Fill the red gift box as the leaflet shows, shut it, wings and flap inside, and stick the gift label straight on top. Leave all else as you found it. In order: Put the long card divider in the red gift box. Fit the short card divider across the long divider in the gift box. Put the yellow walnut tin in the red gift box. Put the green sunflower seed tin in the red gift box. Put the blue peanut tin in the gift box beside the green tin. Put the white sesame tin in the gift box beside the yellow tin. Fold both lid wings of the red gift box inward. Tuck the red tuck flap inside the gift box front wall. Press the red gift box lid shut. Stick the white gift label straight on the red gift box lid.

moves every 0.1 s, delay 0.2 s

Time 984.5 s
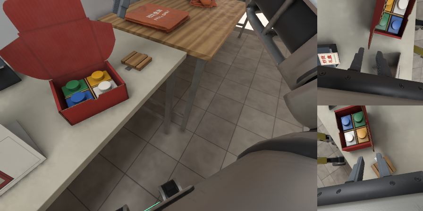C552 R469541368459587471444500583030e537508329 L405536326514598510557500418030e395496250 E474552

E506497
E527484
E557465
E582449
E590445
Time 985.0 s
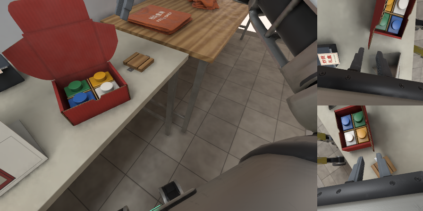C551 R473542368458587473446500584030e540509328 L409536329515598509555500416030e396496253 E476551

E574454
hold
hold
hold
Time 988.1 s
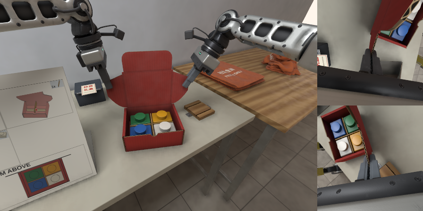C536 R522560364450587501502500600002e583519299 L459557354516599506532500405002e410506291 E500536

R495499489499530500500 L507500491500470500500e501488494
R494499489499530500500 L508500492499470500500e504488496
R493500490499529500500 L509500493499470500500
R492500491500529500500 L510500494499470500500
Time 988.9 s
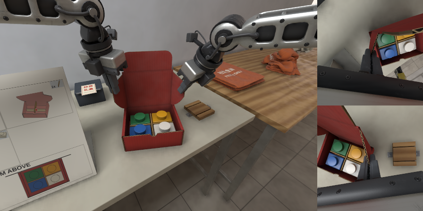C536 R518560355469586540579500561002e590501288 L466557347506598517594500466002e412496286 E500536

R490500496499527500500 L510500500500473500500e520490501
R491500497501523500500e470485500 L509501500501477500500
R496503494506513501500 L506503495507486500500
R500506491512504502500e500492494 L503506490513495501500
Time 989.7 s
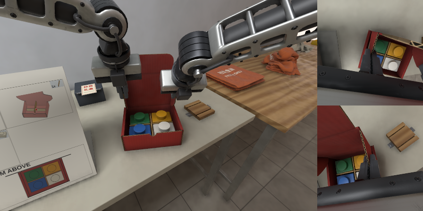C536 R513562349493576565599501510002e576488287 L473559342494594534598499520002e421486283 E500536

R502513491517499502500 L501513488517501504500e504501503
R502512493514499502500 L501512491515501503500e505504506
R502509495511499501500 L500509494511501502500e504507508
R501507496507499501500 L500506496507501502500e502507507
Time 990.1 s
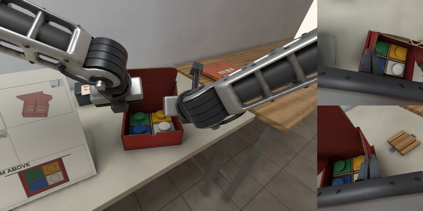C536 R513567344489553584599501512002e578496292 L473564337490579561598498518002e420485282 E500536

L500503498e501504504
R500502499500500500500 Le500502502
hold
hold
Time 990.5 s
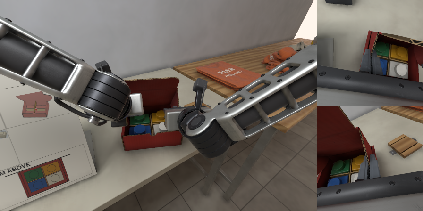C536 R514570343487542590599501514002e576501295 L473567335489570570599499516002e421488285 E500536

L500500500499500500514
hold
hold
hold
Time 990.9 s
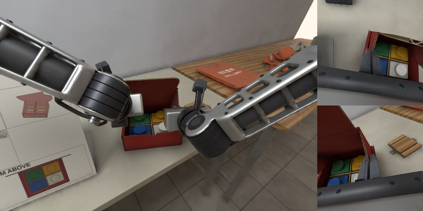C536 R514570343487542590599501514002e576501295 L473568335489570570599499516013e421488285 E500536

L501499499
L501495495
L501491491
L499485487
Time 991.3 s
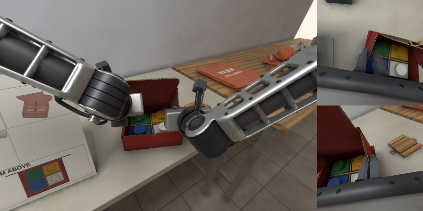C536 R514570343487541590599501514002e576501295 L473567334489571570599499517016e421488285 E500536

L496481484
L486480490500501500500
L479481498498505501540e470496476
L487482503493513504540
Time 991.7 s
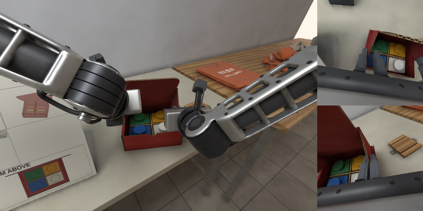C536 R514570343487541590599501514002e576501295 L473561329489571570599499517016e418485280 E500536

L501482505490521507534
L508481506488525508500
L510481506487527509500
L511481505487528509500
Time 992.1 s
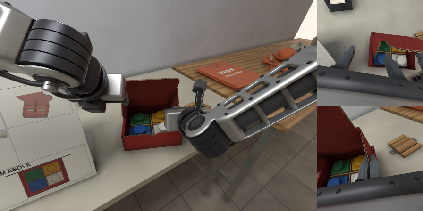C536 R514570343487541590599501514002e576501295 L468553329498576564600505498070e406484272 E500536

L511481504487528509500
L510481504487528509500
L510481504487528509500
L510481505487528509500
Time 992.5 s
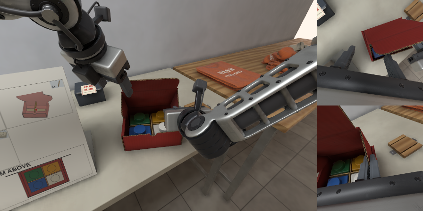C536 R514570343487541590599501514002e576501295 L473544332510588546589513457070e404486272 E500536

L510483507487528509500
L513490514488528509500
L516498522489528509500
L518507530490526510500
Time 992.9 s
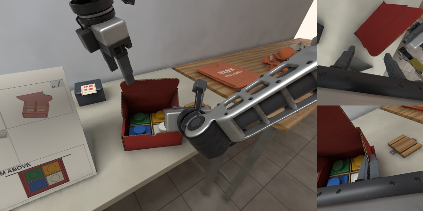C536 R514570343487541590599501514002e576501295 L477536334512597522561511422070e411489280 E500536

L519513534491524509500
L515515522494518506500
L510514506498510504500
L504512495500504502500
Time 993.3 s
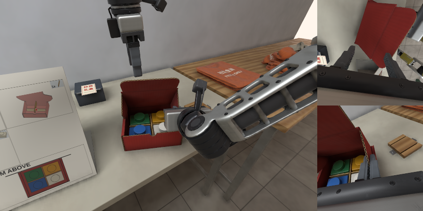C536 R514570343487541590599501514002e576501295 L485538346503600502525501403070e433495293 E500536

L503512489
L501512488e489496496
L501512489
L501513490
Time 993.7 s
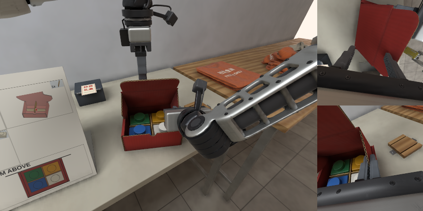C536 R514570343487541590599501514002e576501295 L488544345500600499515500401070e436497295 E500536

L501515490
L501516492
L501517494
L500515496
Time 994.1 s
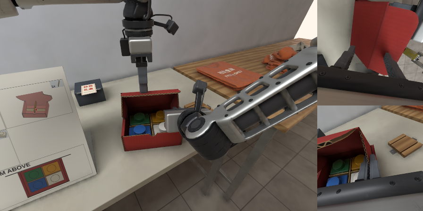C536 R514571342487541590599501514002e576501295 L488548341500600500516500401069e433497294 E500536

L500513498499500500503
L500514500491500499500
L500516502481500498493
L500513502485500498500
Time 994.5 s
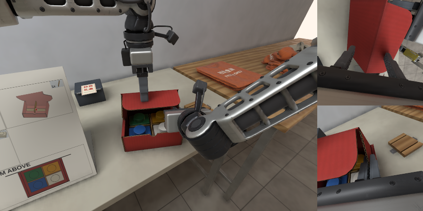C536 R514571342487542590599501514002e576501295 L488554339500600499516499401072e431498295 E500536

L500507500497500499490
L500502497
L500501498
hold
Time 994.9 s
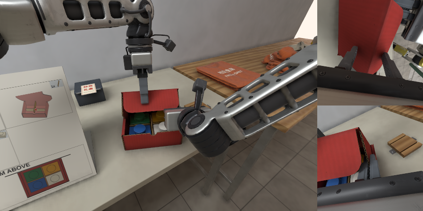C536 R514571343488543589599500514002e576500295 L489558339503598481515481403059e435505299 E500536

hold
R499499499501500501514
hold
hold
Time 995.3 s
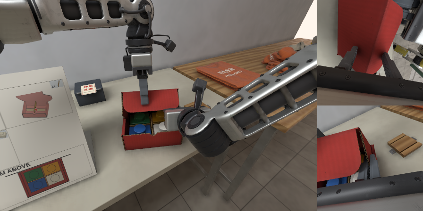C536 R514571343488543589599501513002e576500295 L489558338503598482515482403059e435504299 E500536

R501501500
hold
R501498495
R502495489
